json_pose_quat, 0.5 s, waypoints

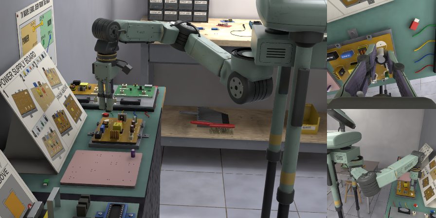R 686 2 87, 0 0 -100, -23 -97 0, 20. Base. Camera 375 1487 669, 8 -93 -37, -100 -9 2
{"arm": {"position": [0.686, 0.002, 0.087], "rotation": [0.001, 0.993, -0.117, 0.002], "gripper": 0.020}, "base": [0.000, 0.000, 0.000]}

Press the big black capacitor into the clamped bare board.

{"arm": {"position": [0.687, 0.002, 0.072], "rotation": [0.002, 0.993, -0.118, 0.002], "gripper": 0.010}}
